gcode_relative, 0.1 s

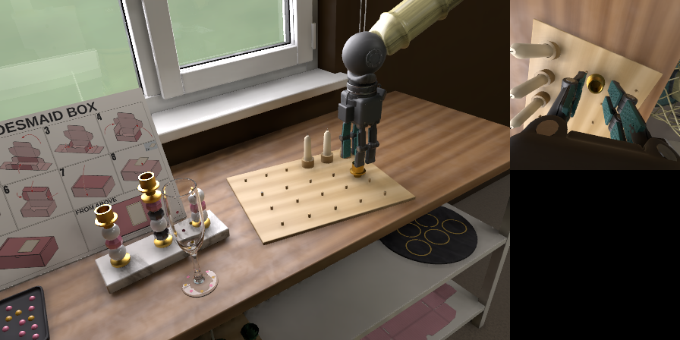R 581 -326 831, 0 0 -100, -90 43 0, 40. Camera 207 423 1286, 59 -62 -51, -76 -65 -8

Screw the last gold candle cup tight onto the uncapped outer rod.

G91 G1 X0.0 Y-0.1 Z0.0
